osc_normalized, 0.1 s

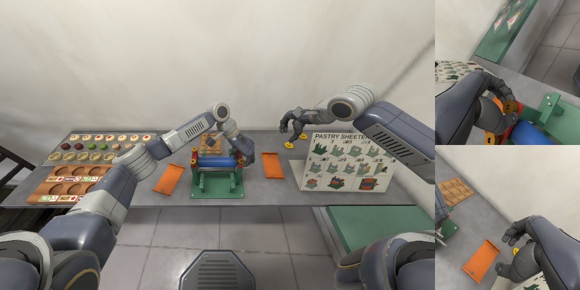R 513 -269 1140, 0 0 -100, 98 17 0, 38, tips 15 20 124, 24 72 125, 6 73 125, -10 40 66, -21 39 60. L 470 -101 1022, 3 -4 -100, 49 87 -2, 18, tips 16 -29 124, 24 -61 125, 7 -63 125, -10 -43 56, -22 -42 51. Base. Head 0 48. Camera 113 -1 1528, 67 0 -75, 0 -100 0

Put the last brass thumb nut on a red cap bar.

[0.000, 0.000, 0.000, 0.000, 0.000, 0.000, 0.08, 0.000, 0.000, 0.000, 0.000, 0.000, 0.000, 0.000, 0.000, 0.000, 0.000, 0.000, 0.000, 0.000, 0.000, 0.000, 0.000, 0.000, 0.000, 0.000, 0.000, 0.000, 0.91, -0.003, 0.069, 0.022, 0.006, -0.031, 0.009, 0.003, -0.037, 0.016, 0.000, 0.000, 0.000, 0.000, 0.000, 0.000, 0.000, 0.000, 0.000, 0.000, 0.000]
